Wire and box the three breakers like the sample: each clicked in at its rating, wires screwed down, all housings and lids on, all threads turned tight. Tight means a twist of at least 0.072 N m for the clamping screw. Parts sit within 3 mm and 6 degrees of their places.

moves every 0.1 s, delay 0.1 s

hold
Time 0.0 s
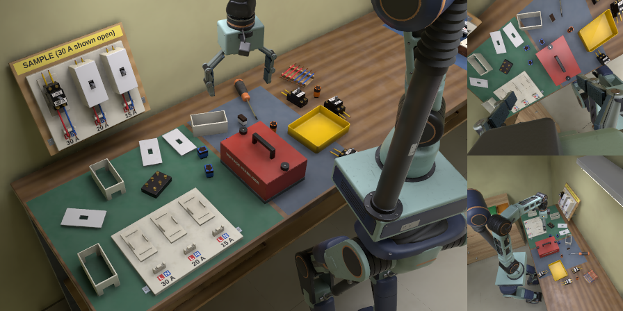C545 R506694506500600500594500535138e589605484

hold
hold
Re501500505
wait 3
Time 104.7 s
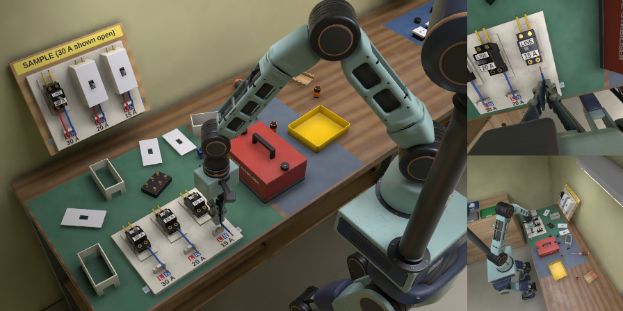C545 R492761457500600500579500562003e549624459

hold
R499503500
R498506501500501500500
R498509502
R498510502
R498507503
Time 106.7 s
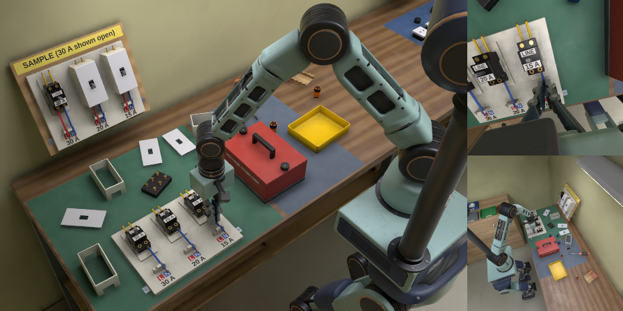C545 R489766460500600500579500561003e545628461

hold
hold
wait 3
R500500500500500500510
R500500500500500500507
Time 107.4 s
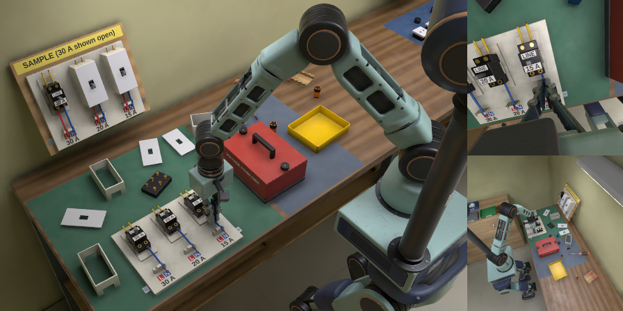C545 R489766461500600500579500561003e544628461

hold
hold
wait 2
R500497500
R500492500
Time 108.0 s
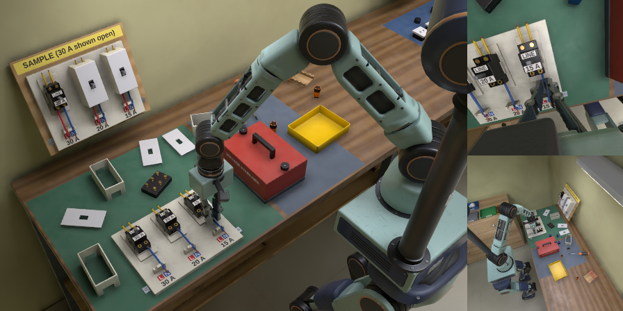C545 R489766461500600500579500561013e544628461

R500484500
R500476500
R501466502
R503459506499502500500
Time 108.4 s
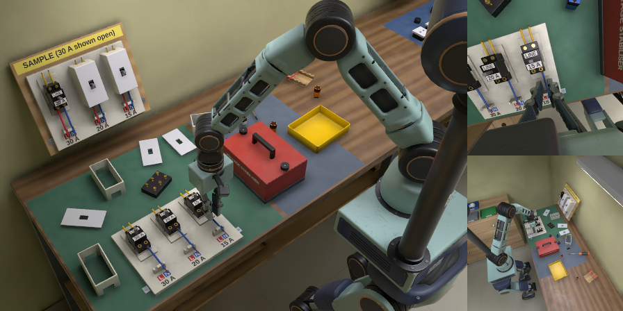C545 R489759461500600500579500561013e548624461

R507458516499504501500
R512460528499506502500
R518467541498509502500
R522474551498512503500
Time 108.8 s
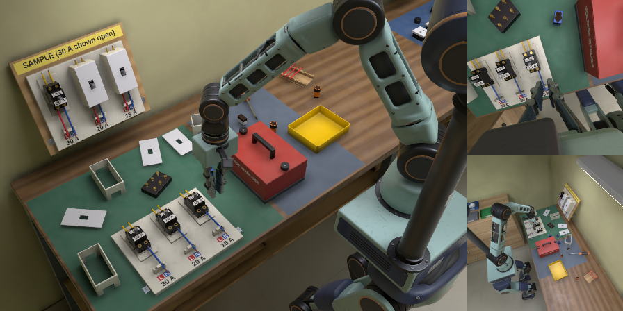C545 R492742468498600499582503557013e561615462

R525483558498513503500
R527489560498513503500
R527494562498514504500
R527497562499514504500
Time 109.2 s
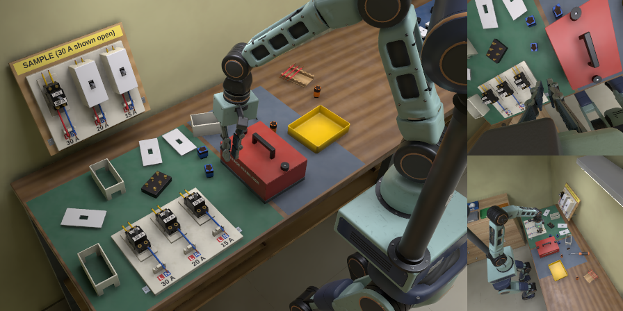C545 R504733495491600496592510538013e575610469

R527499561499514504500
R527500562499514504500
R527500564500514504500
R527500562500514504500
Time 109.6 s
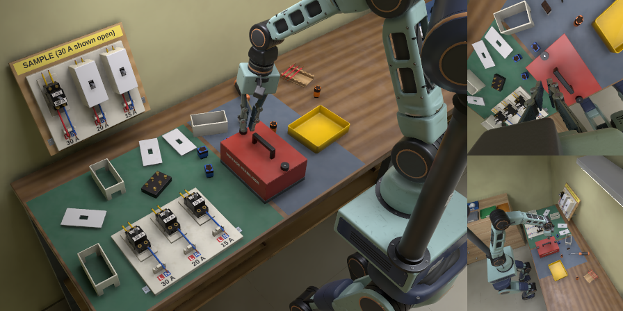C545 R516732522484599496597517518013e579611478

R528500562500514504500
R528499563500514505500
R527499562501514505500
R527500562501514504500
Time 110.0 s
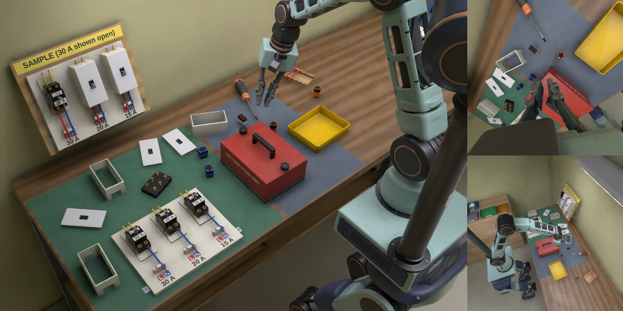C545 R526732546478597499597522499013e582614486

R526500561501514504500
R527500563502514504500
R528500563502514505500
R528500563502514505500
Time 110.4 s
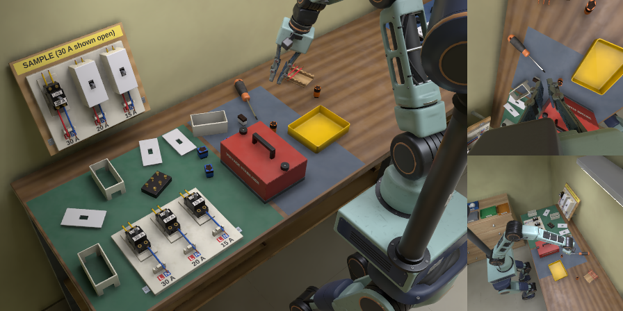C545 R538732573472596505594528479013e585621499

R527501562503514504500
R526503561503514504500
R526509561503514504500
R526515560503514504500
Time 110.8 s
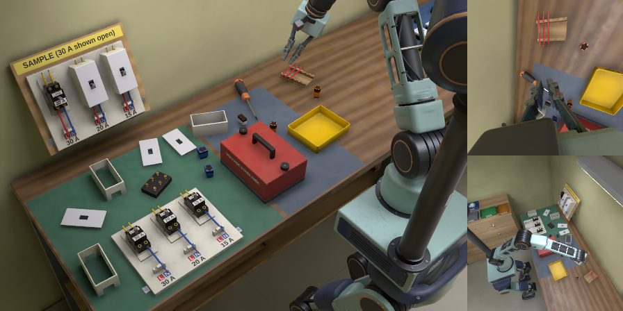C545 R551733604467593515584536459013e590635516

R523521554503512504500
R519526545503510503500
R514531534503508502500
R508533521503505501500
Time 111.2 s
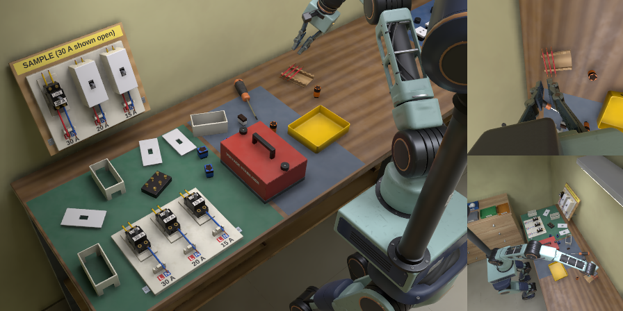C545 R561742626466591523574541447013e593652528

R503532510502503501500
R500528503
R499520500
R499513499
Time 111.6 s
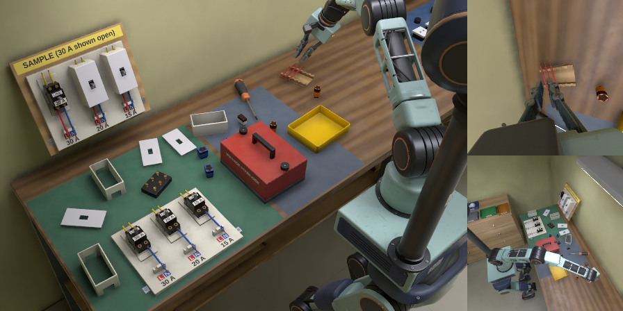C545 R563755630466591525572542445013e594659531

hold
hold
R499500500
hold
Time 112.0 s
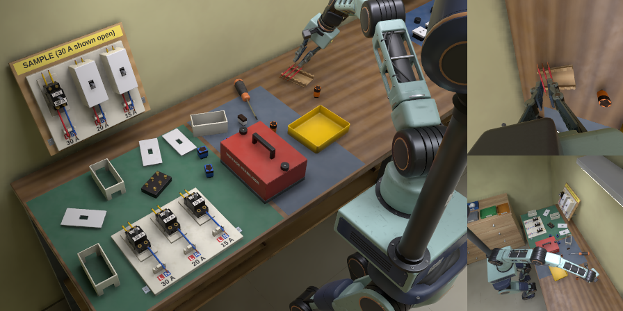C545 R563757630466590526572543445013e594659531

hold
hold
hold
R502504498
R503510497
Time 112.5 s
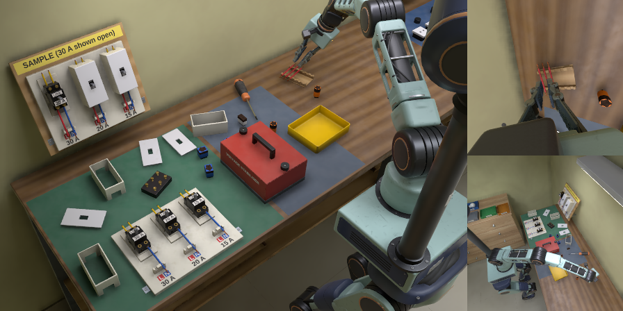C545 R563758629466590526572543445013e594659531

R502517498
R501521500
R499520501
R498514502
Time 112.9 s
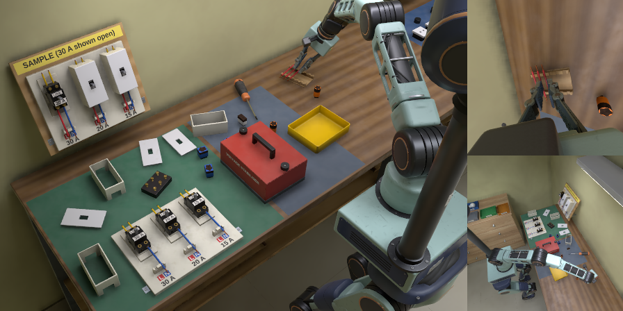C545 R563766629466591526572543445013e594663533

R497509502
R498505501
hold
hold
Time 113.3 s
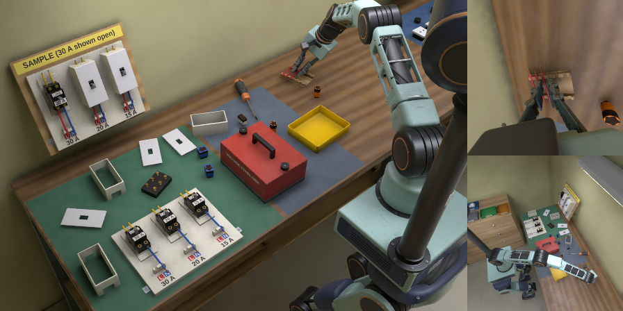C545 R562769629466590526572543445013e594666534

R500500500
hold
hold
hold
R500501501500500500487
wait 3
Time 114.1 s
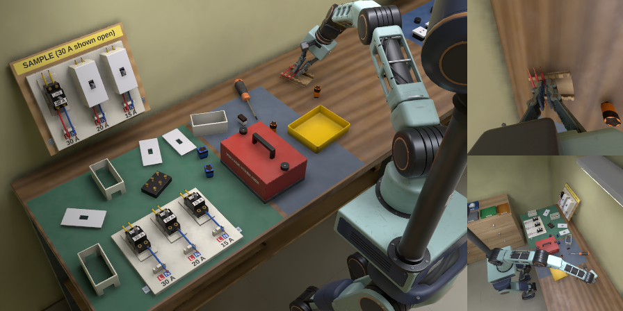C545 R562769630466590526572543445004e594666534

hold
hold
hold
hold
R500497500
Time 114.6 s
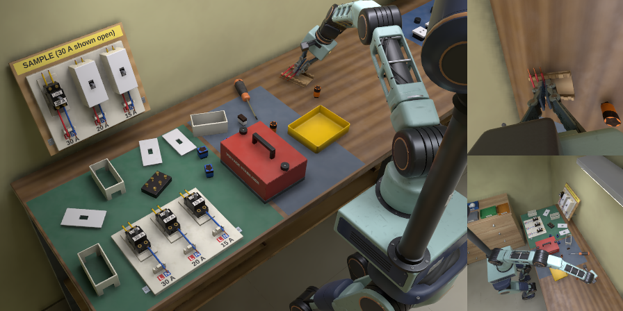C545 R562769630466590526572543445003e594666534

R500493500
R500486500
R500480499
R498472496
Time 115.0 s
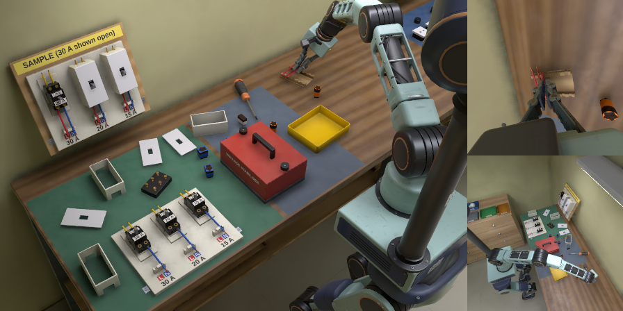C545 R562763630466590526572543445003e594662532

R496466491
R493464484
R490466477
R488472473
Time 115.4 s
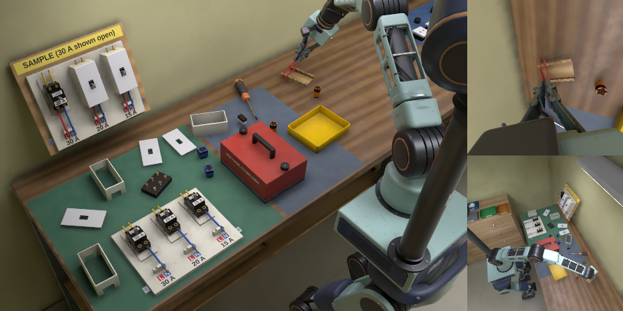C545 R559749623466590526572543445003e593648526

R488479473
R491487479
R495492487
R498497494
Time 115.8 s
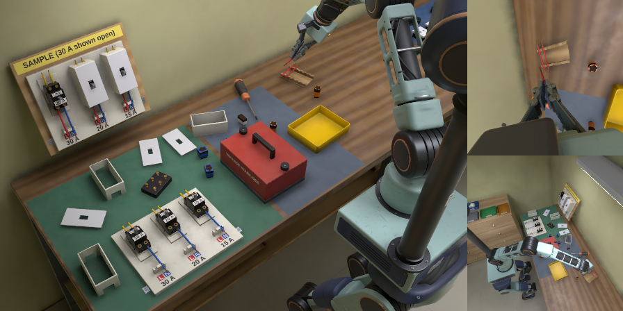C545 R556742614466590526572543445003e591638519

hold
hold
hold
B501501500
B507505500
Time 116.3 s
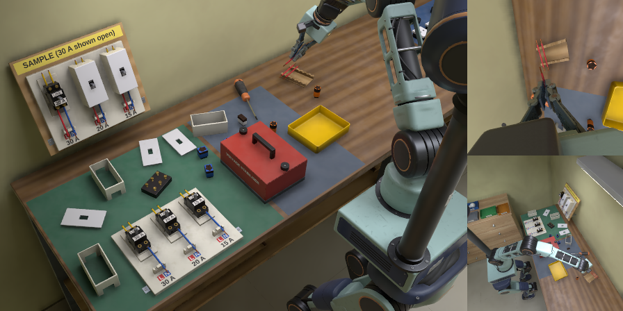C545 R555742614466590526572543445003e591638519

B518513500
B530521500
B535525500
B534524500
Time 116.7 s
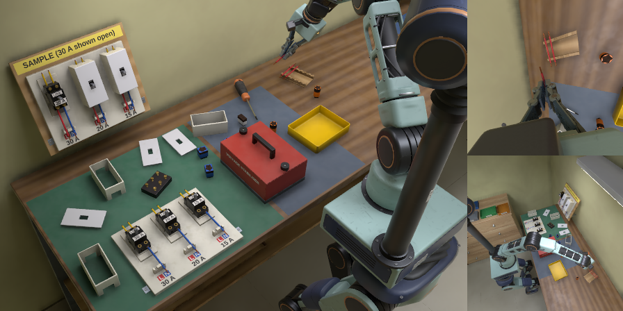C545 R545742617466590526572543445003e583638521

B525518500
B513509500
hold
hold
